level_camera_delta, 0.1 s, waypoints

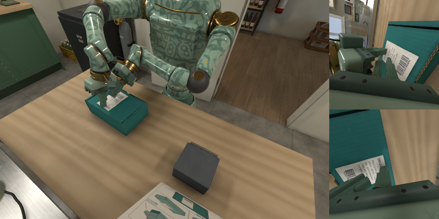R -249 456 438, -16 97 -19, -56 -24 -79, 0. L -213 435 477, -50 49 -71, 28 87 40, 12. Base. Camera 550, 2 74 67, 100 -2 0

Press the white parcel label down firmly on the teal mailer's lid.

R500505499500499500500 L495515495499500501501 B500500500
